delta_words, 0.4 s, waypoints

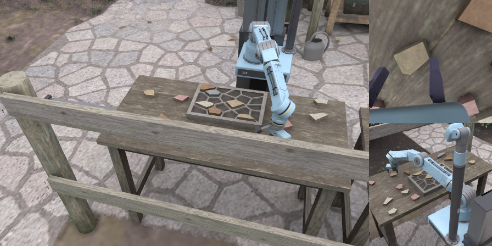R 334 1133 1040, -17 98 -11, -54 0 84, 72. Base. Camera 1184, -4 69 72, 100 6 0

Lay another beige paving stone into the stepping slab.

R down 23 near 1 ccw 1 B500500500
